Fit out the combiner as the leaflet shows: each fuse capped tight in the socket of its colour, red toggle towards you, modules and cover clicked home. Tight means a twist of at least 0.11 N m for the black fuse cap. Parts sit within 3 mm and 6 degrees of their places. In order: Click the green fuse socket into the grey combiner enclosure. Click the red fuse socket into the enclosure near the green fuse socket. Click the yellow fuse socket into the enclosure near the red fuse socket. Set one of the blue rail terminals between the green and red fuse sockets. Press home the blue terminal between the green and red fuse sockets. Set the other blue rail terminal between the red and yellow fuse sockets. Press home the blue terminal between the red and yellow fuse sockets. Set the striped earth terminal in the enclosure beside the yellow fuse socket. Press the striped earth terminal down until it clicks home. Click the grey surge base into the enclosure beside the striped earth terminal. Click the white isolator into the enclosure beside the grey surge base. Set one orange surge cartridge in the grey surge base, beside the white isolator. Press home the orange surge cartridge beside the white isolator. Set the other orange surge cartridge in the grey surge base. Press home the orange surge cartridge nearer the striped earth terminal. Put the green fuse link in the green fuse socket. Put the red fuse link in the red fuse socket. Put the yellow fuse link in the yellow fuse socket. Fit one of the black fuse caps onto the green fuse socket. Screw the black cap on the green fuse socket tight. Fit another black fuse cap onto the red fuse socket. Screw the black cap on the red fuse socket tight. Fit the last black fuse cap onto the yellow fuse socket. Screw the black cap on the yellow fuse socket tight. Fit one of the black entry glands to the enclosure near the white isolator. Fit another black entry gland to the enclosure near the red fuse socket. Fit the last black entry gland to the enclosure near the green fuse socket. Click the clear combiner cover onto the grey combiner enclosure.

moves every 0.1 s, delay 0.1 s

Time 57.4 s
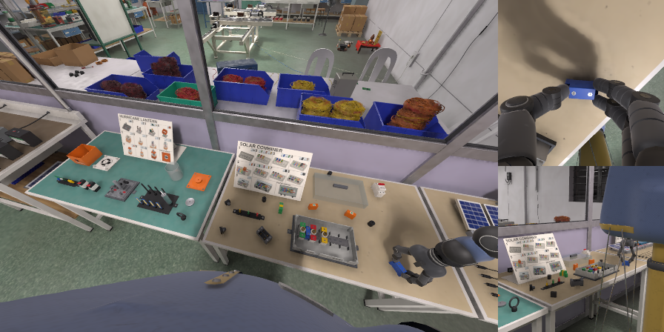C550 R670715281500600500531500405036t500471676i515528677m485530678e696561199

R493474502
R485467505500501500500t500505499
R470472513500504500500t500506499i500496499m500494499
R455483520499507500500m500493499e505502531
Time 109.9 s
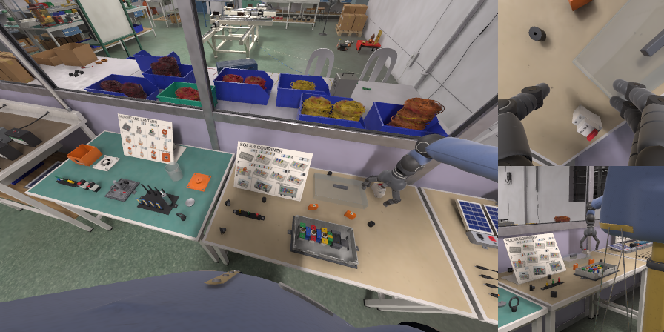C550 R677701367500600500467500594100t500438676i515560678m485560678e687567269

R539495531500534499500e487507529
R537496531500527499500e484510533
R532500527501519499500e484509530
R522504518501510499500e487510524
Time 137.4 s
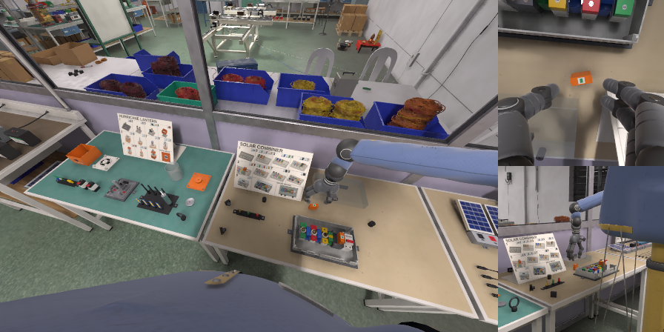C550 R592703357500600500403500523069t500453677i515544678m485544678e671574298

hold
hold
hold
R499505499
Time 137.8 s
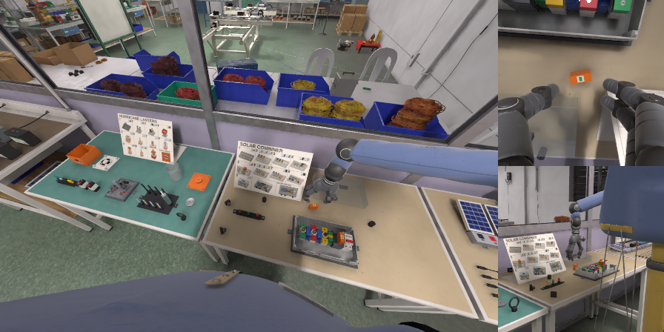C550 R592703357500600500403500523069t500453677i515544678m485544678e671574298

R499512499t500504500i500495500m500495500
R500519499500499499500t500505500
R500524499t500505500e495512503
R499522499t500504499i500497499m500497499
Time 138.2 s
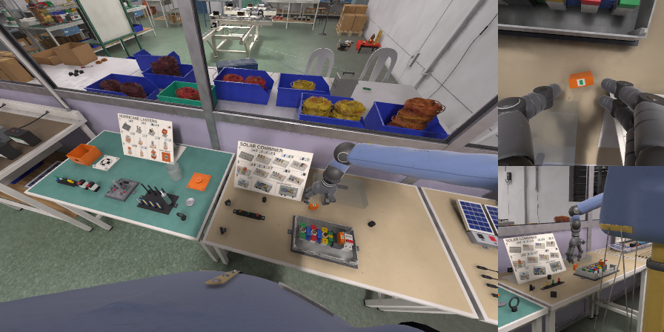C550 R592712357501600500402501522060t500458677i515540678m485540679e669578299

R499514500t500502500i500499500
R499507498t500501500m500499500
hold
hold
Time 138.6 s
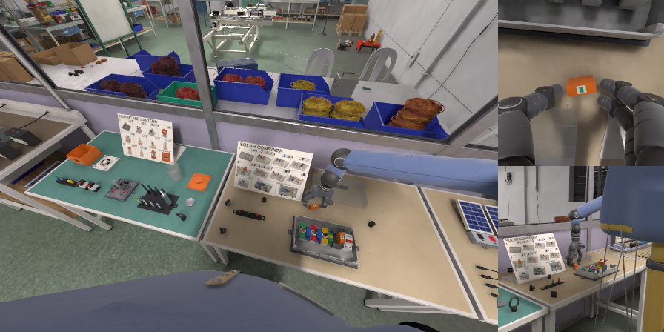C550 R592717357501600500402501522057t500460677i515539678m485539678e669581299

Rt500504500i500495500m500496500
Rt500512500i500488500m500488500
Rt500512500i500487500m500488500
Rt500503499i500497499m500497499
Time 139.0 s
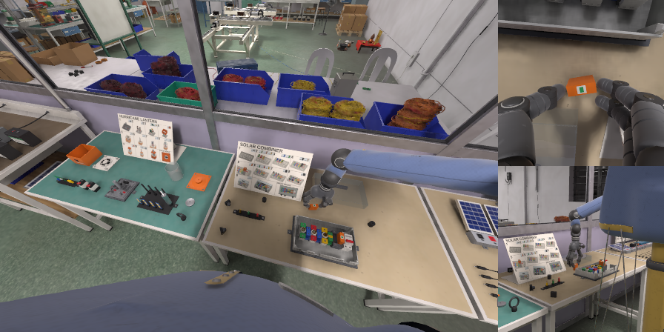C550 R592716357501600500402501522040t500468677i515531679m485530678e669581299

Rt500506498i500495498m500496498
Rt500510497i500492497m500494498
Rt500511497i500491498
Rt500510497i500489498m500494499
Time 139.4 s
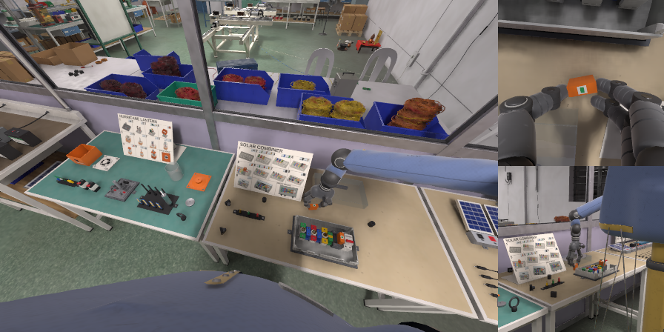C550 R592716357501600500402501522035t500471676i515532678m485524676e669581299

Rt500510497i500488497m500496499
Rt500509498i500487497
Ri500486497m500498500
hold
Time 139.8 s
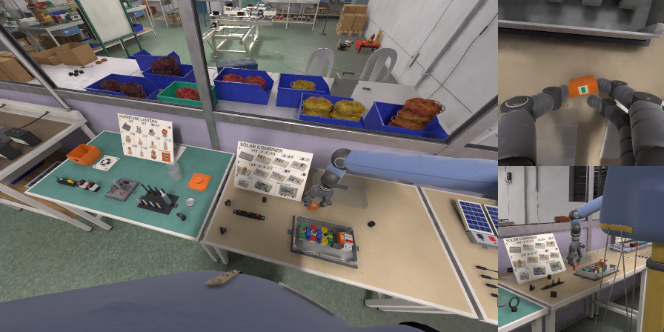C550 R592716357501600500402501522033t500472676i515532678m485521676e669581299

hold
R499491500
R499482499
R501469493500499500500
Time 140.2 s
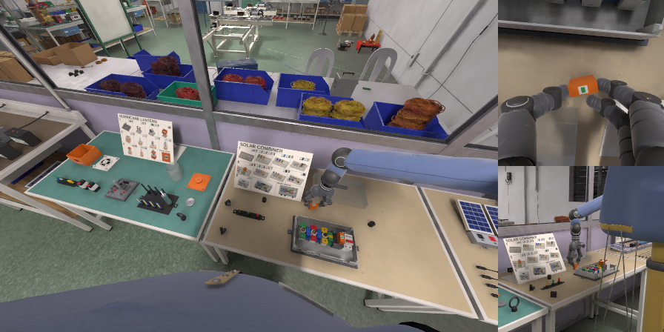C550 R592713357501600500402500522032t500472676i515532679m485520676e669579298

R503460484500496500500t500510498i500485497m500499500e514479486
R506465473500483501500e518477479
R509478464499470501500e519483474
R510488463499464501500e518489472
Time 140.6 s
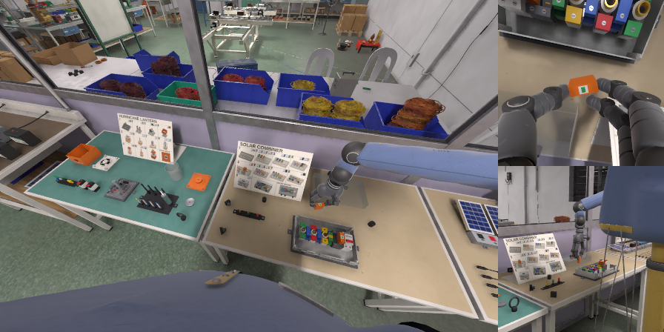C550 R596699346500600501400500497032t500472676i515532679m485519676e677570290

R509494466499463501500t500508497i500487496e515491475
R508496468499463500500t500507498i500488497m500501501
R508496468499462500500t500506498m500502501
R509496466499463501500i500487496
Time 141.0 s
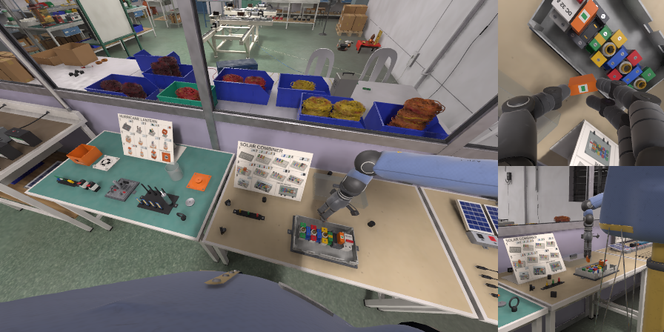C550 R600698332499600499418499443032t500472676i515532679m485520676e683567279

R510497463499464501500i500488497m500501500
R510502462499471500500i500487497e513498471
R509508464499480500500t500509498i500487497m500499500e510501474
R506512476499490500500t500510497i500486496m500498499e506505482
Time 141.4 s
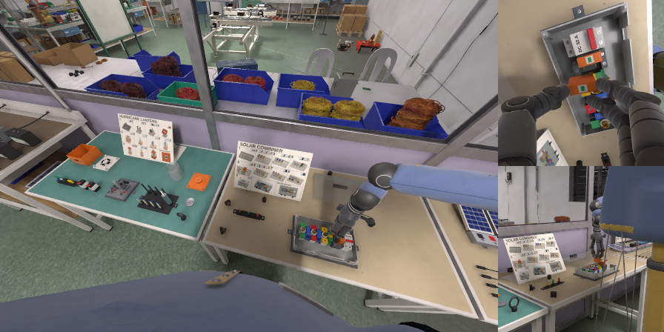C550 R605699316499600498450498413033t500471676i515532679m485521677e688566268

R502513489i500485496e504506490
R500508497
hold
hold
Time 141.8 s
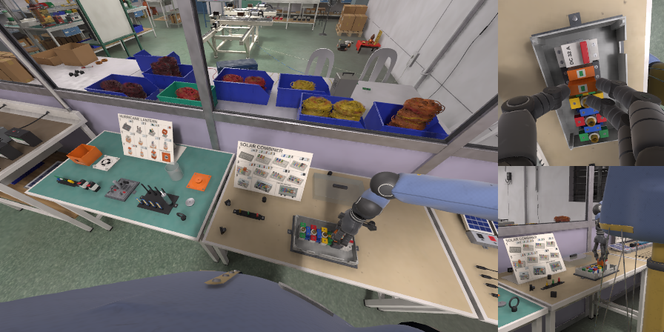C550 R606703313499600497452497412032t500471676i515532679m485519676e689568266

hold
hold
R498501498501500501500
R498503498501499503500
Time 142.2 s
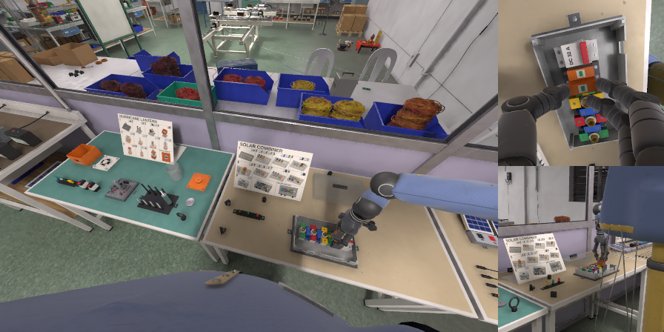C550 R605703313498600498452497412032t500471676i515532679m485519676e689568265

R499505498
R499506500
hold
R499501499
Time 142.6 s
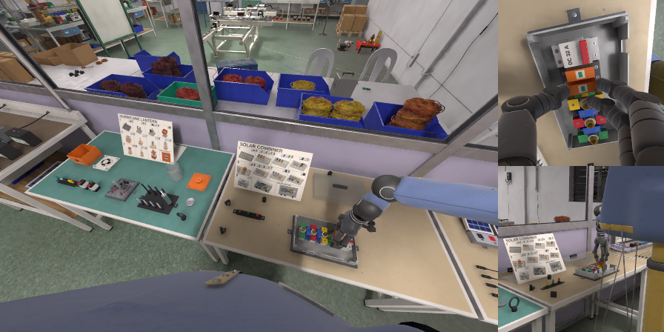C550 R605706313496600498453496412032t500472676i515532679m485519676e689569264

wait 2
R499499499t500505499i500492498
R499498500t500501500i500499500
Rt500498500i500501500m500502500
Rt500497500i500502500m500503500
Rt500496500i500503500m500505500
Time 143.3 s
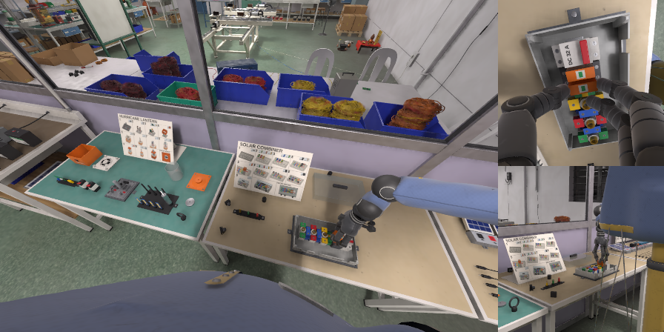C550 R605706313496600498453496412034t500470676i515534679m485520676e689569264

Rt500493500i500507499m500512501
Ri500506499m500512502
Ri500501500m500511502
R499498499t500498500i500498500
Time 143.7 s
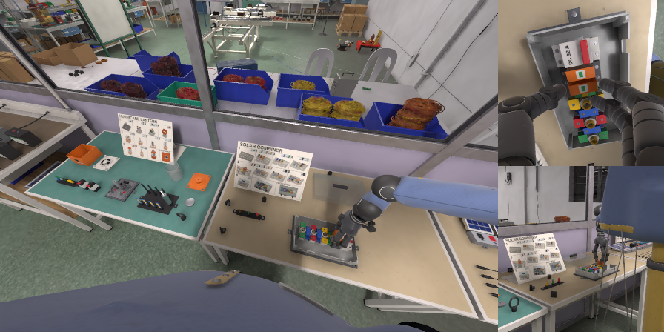C550 R605706313496600498453496412050t500464677i515540678m485531677e689569264

R499493499i500497500
R498489499m500502500
R497487495500497499500
R497488489500494499500
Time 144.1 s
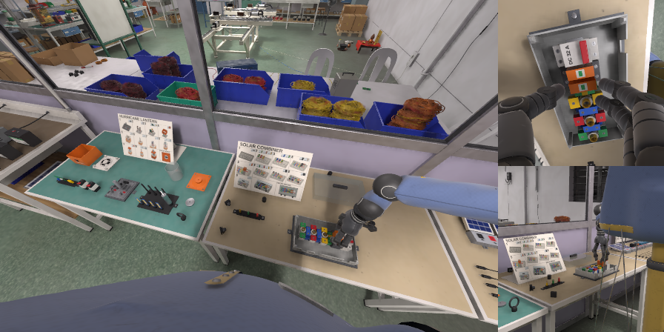C550 R605703313496600498454497411052t500462677i515537678m485536678e690568263

R496492482501488498500
R496497477501483497500
R496500480501486498500e502500493
R496503486501492499500e502500494
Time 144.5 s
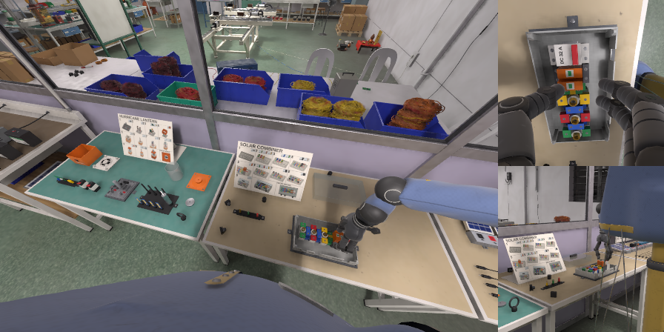C550 R604701305500600499472499404052t500462677i515537678m485536678e691567260

R497505493500496499500
R498507496
R499508499
R499510499
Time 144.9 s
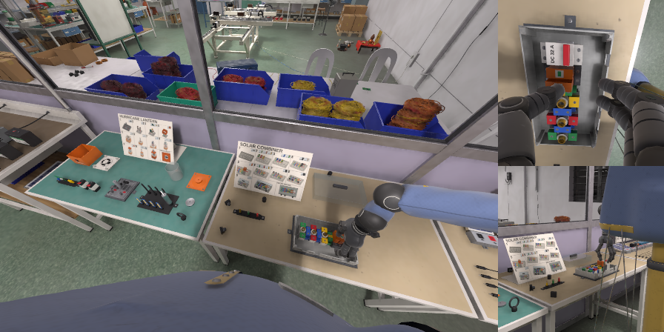C550 R604703303501600500477500403053t500461676i515537678m485536678e690569261

R499511498
R499512497
R499510498498500501500
Rt500498502
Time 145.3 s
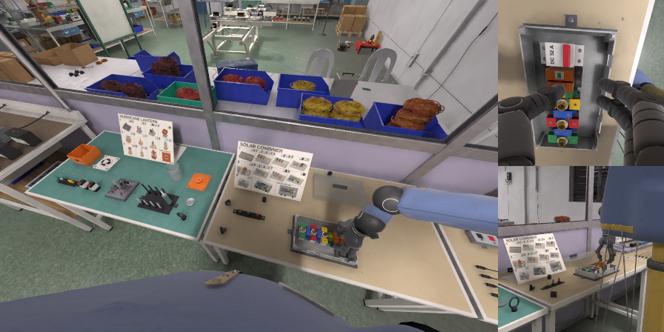C550 R604705303501600502477502403050t500464675i515537678m485536678e691570260

hold
Rt500497503
R498508498
R498503498t500496504
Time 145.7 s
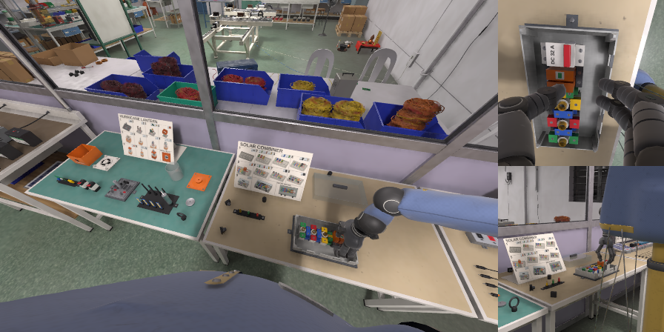C550 R604705304501600503477503403050t500465675i515537678m485536678e691570260

R498495499t500501502i500496500m500496500
R495482501t500504501i500495500
R488470505t500507499i500495500m500495500
R471477512t500506499i500495500m500496500e490490534
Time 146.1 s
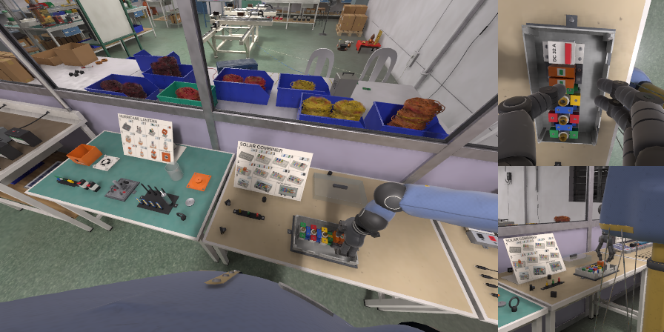C550 R602698304500600500477500403043t500467677i515533678m485533678e690567262

R454492519i500495500m500496500e477501559
R447500523t500504499i500498500m500499500e470508566
R446503523t500501500i500498500m500498500e467511562
R447503521e464512557
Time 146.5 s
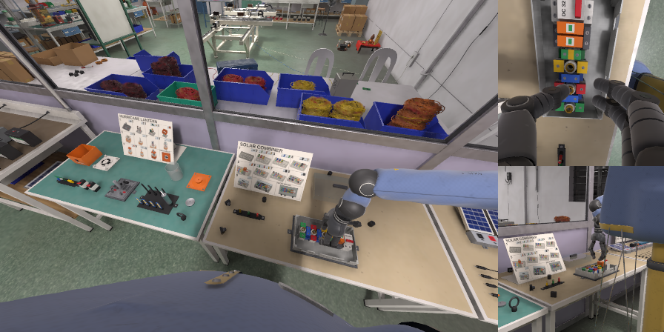C550 R581697313500600499477499403036t500472676i515529678m485530678e677569290

R448503520t500499500e461513553
R447503520e460511550
R446504521e458510547
R446504522e455510544
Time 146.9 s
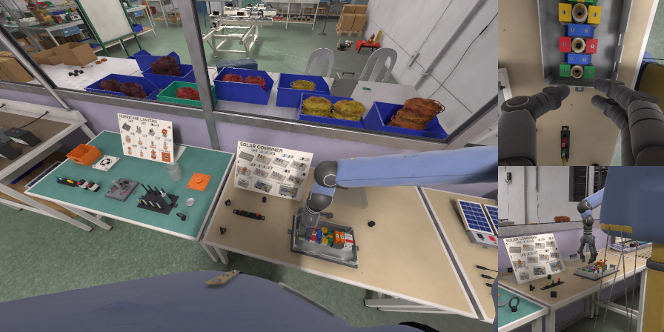C550 R558699322500600499477499403035t500471676i515528678m485528678e657574315

R447503522e456510539
R447503522e456510535
R448504521e453510532
R447504521501500500500e452509530
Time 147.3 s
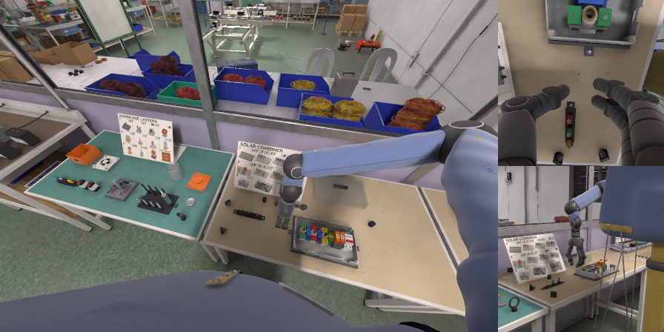C550 R535701332501600499477499403035t500471676i515528678m485528678e635578332

R447503521
R447503521
R448503521e455506521
R453503519e453491522
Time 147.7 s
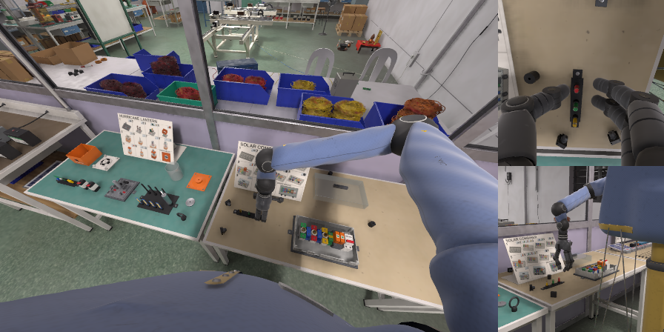C550 R512703341501600499477499403035t500471676i515528678m485528678e612581344

R460502516e459485519
R472501511e474492511
R484500505
R493499502
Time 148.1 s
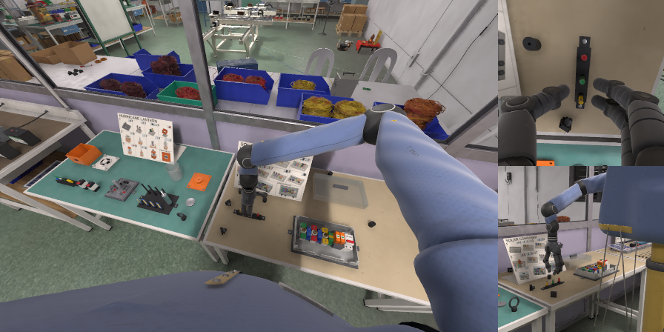C550 R499704346501600499477500403035t500471676i515528678m485528678e599577350

hold
hold
hold
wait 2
R498500499
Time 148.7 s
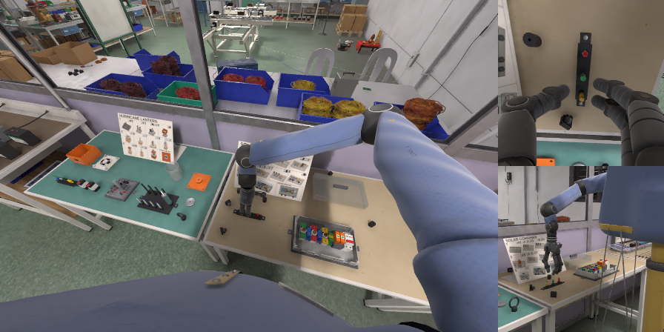C550 R499704347500600500477500403035t500471676i515528678m485528678e598577350

hold
hold
hold
R500505499
R500512498t500504500i500496500m500497500
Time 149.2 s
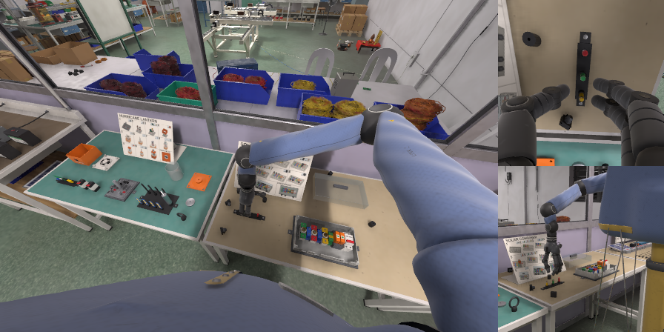C550 R498704347500600500477500403035t500471676i515528678m485528678e598578350

R499520497i500495500m500496500
R499524497t500505500i500495500m500496500
R500521498501500500500i500496500m500496500
R500515499i500498500m500499500
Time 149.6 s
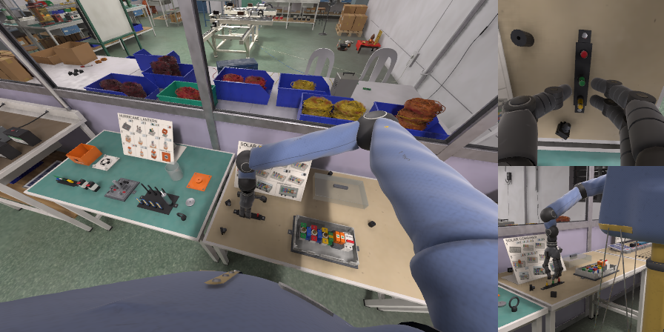C550 R499713346500600500477500403027t500475676i515524678m485525678e597585348

R499507499t500504499i500496499m500497500
Rt500501500i500499500m500500501
Rt500503499i500497499m500498499
Rt500502500i500497500m500497500
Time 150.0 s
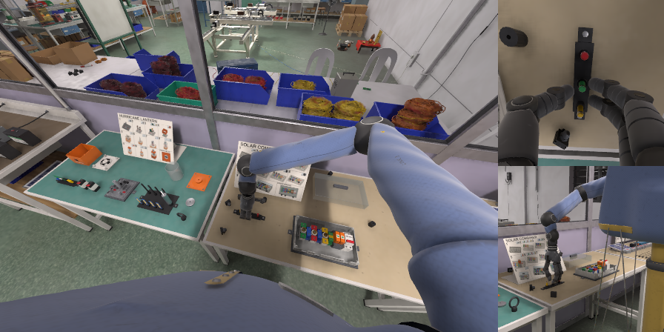C550 R499716346500600500477500403022t500478676i515521678m485523678e597587348

Rt500504500i500496500m500495500
Rt500503501i500496501
Rt500503501i500496501m500496501
Rt500504500i500495500m500495500
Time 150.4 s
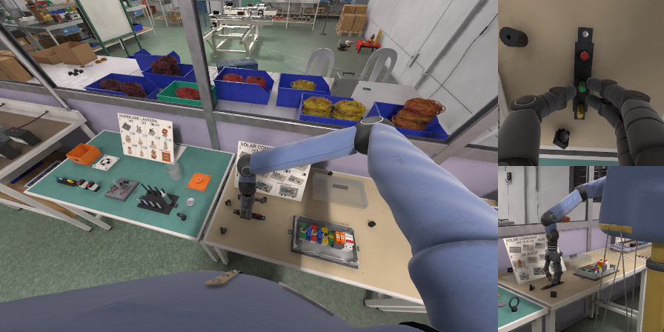C550 R499716346500600500477500403014t500481677i515516678m485518678e597587348

Rt500505500i500494500m500495500
Rt500505500i500494500m500494500
Rt500504500i500495500m500495500
Rt500499500i500499499m500494500
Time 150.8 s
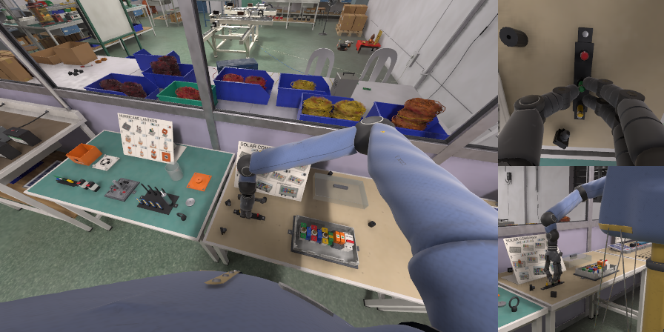C550 R499716346500600500477500403004t500486677i515512679m485512678e597587348

Rt500501500i500497499m500499500
Rt500504498i500495498m500498499
Rt500507497i500494498m500498498
hold
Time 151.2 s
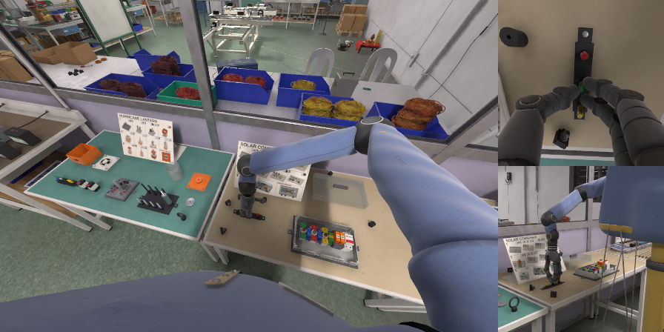C550 R499716346500600500477500403001t500487676i515511679m485509678e597587348

Rt500505498
Ri500494498
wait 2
R499492499
R500483499
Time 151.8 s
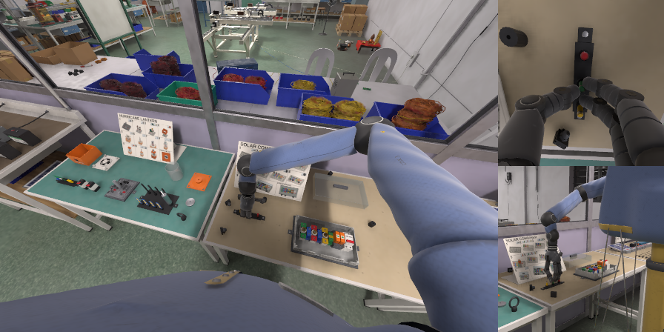C550 R499716346500600500477500403000t500487676i515512679m485508676e597586348

R508472496e514478501
R520465492
R537473485
R551485480499500500500
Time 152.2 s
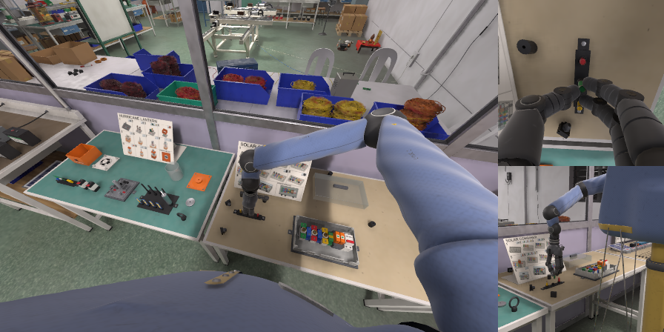C550 R506704343500600501477501403000t500487676i515512679m485508676e608576347

R557491478
R558493479499500500500e560490471
R557493479499500500500e557488468
R556492478e558487464
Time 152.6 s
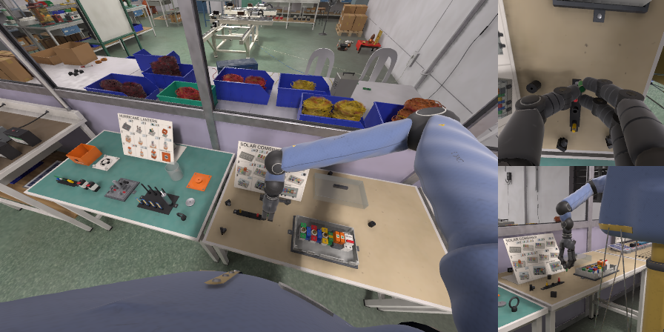C550 R531700335499600500477500403000t500487676i515512679m485508676e634572334

R556492478499500500500e558487459
R556493478
R552496480
R545499483
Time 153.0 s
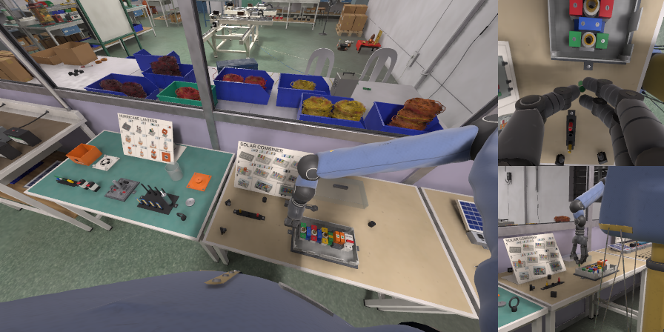C550 R556698325499600500477499403000t500487676i515512679m485508676e658567316

R530503488
R515506494e514500484
R505505498
hold
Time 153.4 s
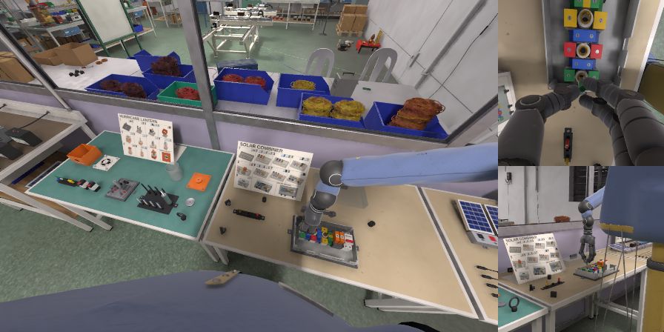C550 R567700322499600499477499403000t500487676i515512679m485508676e664567308

hold
hold
hold
hold
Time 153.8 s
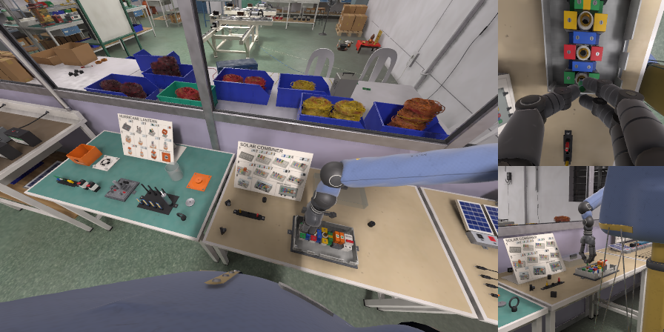C550 R568700321499600499477499403000t500487676i515512679m485508676e665567307

R498502501496500501500
R498505502493500501500
R499507501
R499508499t500503499i500493497
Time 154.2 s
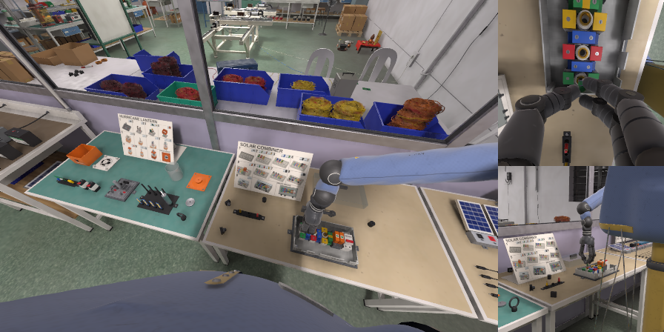C550 R568702322498600493477493403000t500487676i515512679m485508676e664569309

R499509498
R499509499
R499508500
R499507500
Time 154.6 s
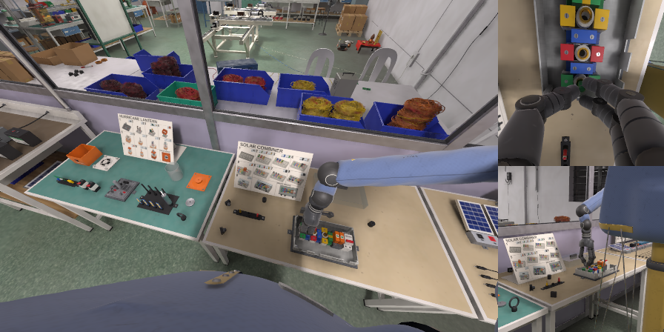C550 R568706322498600493477493403000t500487676i515511679m485508676e663572309

R499504499
hold
hold
Rt500502499i500497499
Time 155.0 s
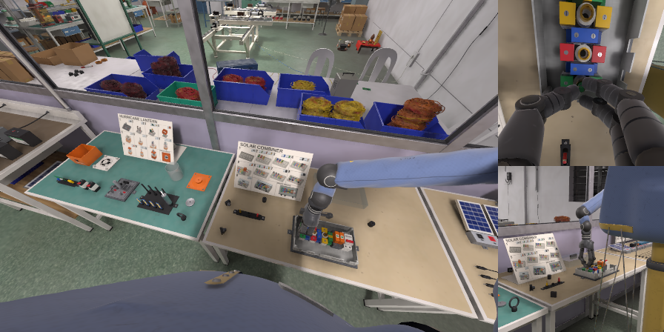C550 R568708322498600493477493403000t500487676i515511678m485508676e663573309

R499499500t500501500i500500501
Rt500499500i500502500m500502500
Rt500497500i500503500m500503500
Rt500496500i500504500m500505500
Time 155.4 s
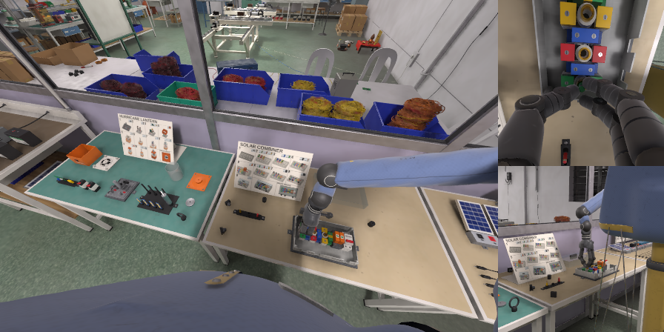C550 R568708322498600493477493403002t500486677i515512678m485508676e663573308

Rt500491500i500509500m500510501
Ri500512500m500511501
Ri500508500m500509501
Ri500503500
